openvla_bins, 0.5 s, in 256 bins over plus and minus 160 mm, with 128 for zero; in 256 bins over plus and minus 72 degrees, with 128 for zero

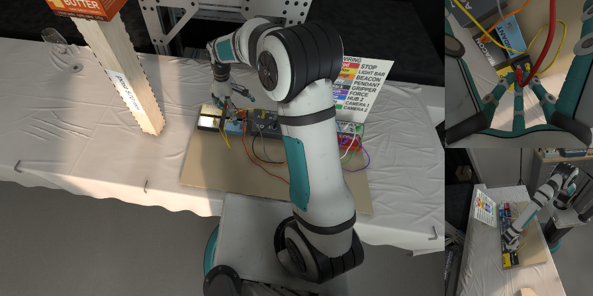R 11 -183 864, 9 51 85, -100 8 5, 82, tips 0 -118 127, 112 -37 129, 9 9 148, -10 14 147, -11 -4 148. Base. Camera 869, 0 -47 -88

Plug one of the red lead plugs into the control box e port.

231 145 140 122 151 160 109 128 128 128 128 128 128 128 128 128 128 128 128 128 128 128 128 128 128
